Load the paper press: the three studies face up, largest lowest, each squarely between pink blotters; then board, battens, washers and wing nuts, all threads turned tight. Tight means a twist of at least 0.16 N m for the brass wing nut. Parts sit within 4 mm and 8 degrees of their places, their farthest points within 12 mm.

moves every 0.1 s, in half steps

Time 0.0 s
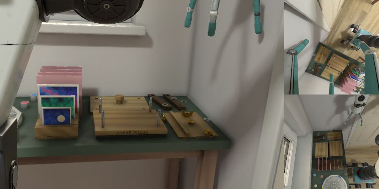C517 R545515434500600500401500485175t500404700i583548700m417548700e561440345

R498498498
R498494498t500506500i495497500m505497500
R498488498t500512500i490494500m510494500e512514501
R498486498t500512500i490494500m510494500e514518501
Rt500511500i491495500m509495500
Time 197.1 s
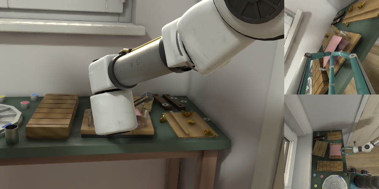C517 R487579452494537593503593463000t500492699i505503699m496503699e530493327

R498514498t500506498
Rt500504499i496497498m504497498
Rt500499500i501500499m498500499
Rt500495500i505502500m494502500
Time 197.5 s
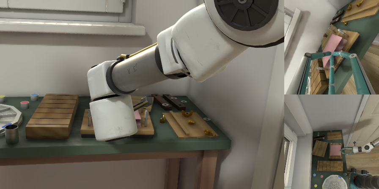C517 R487581452494537593503593463001t500492699i505504699m495504699e529494327

R498496502i506502500m494503500
Rt500496501i506502501m494502501
R498494502498500500500t500499500i502501500m498501500
R500492504488500499500
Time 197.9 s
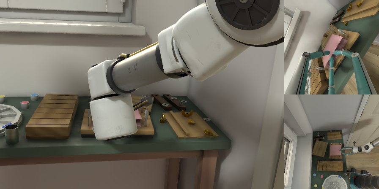C517 R487581452494538592503593462013t500487700i512506700m489506700e529494327

R498490506476500498500
R498490506466500498500
R498492506460500497500
R498492504458500497500
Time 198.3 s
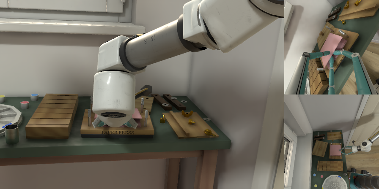C517 R487581453495550587503587450013t500487699i511506699m489506699e541486340

R498492504462500497500
R498494498472498500500
R497496490
R497496482
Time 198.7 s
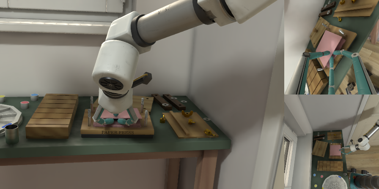C517 R487581452495566575504575434013t500487699i511506699m489506699e548479353

R498494478
R500490476
R500488476
R499488482
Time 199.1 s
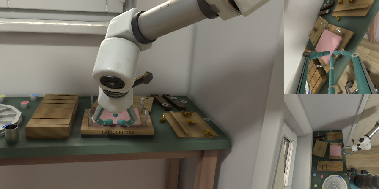C517 R487580449495567574504574433013t500487699i511506699m489506699e549476352

hold
hold
hold
R498490502502496496500
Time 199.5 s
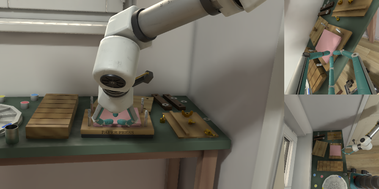C517 R487579447495567574504574433013t500487699i511506699m489506699e549475352

R500478506504488494500
R499456514509472489500
R500442522513454485500
R499444536518438479500
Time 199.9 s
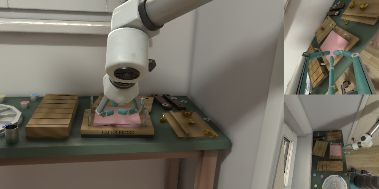C517 R487572449485563576522577440013t500487699i511506699m489506699e553467356

R500458548522426476500t500496500i503502500m497502500
R502472556522420474500t500491500i508505500m492505500
R502482556520418473500t500486500i512507500m488507500
R501488542516432477500t500485500i513508500m487508500
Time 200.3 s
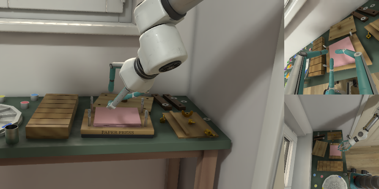C517 R486567458459558571555577468035t500476699i520512699m480512699e556454366

R500492528509448481500t500490500m491505500
R499492518507460484500
R497492518505464486500
R495494516505466486500
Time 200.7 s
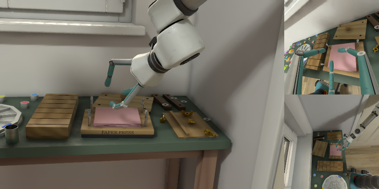C517 R486566461448559561568572488050t500468699i527516699m473516699e556451368

R495496514503468486500e499500514
R493496512501472488500
R493496510501474488500
R493496508501476488500
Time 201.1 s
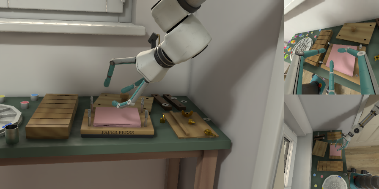C517 R486565462442562553574568501050t500468699i527516699m473516699e557450371

R492496505501476488500
R491496507501476488500e500506506
R491496511501462482500
R493494520502442472500
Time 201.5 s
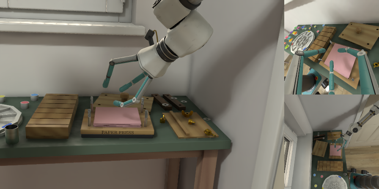C517 R485565462439567542578561516050t500468699i527516699m473516699e556452371

R496496530505428464500
R501496542507422460500
R504498554507420460500
R504498560507418460500
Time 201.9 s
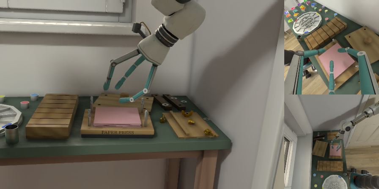C517 R486566469442579517573542554050t500468699i527516699m473516699e554464377

R500500560503418462500
R494502556501420462500
R489504547497422462500
R487504541495422462500
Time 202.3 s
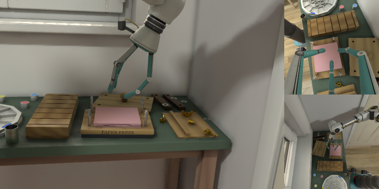C517 R486568477458590493547528584050t500468699i527516699m473516699e545481393

R485504537493422463500
R483504535491424463500e431520621
R482506533491424463500e429510615
R484510531491426463500e428506605
